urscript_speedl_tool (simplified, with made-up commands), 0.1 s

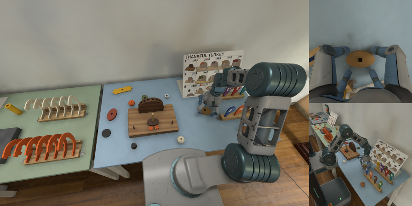R 344 706 465, 0 100 0, -49 0 87, 87, tips 0 -54 157, 53 0 157, 0 53 157, -53 0 157. Base. Head -7 54. Camera 742, 0 81 59, 100 0 0

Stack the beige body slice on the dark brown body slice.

speedl(in_tool([0.000, 0.006, 0.049, 0.00, 0.00, 0.00]), a=5)
rq_move(116)
set_thumb([0.000, 0.000, 0.000])
set_index([0.000, 0.000, 0.000])
set_middle([0.000, 0.000, 0.000])
set_ring([0.000, 0.000, 0.000])
set_base([0.000, 0.000, 0.00])
set_head([0.00, 0.00])
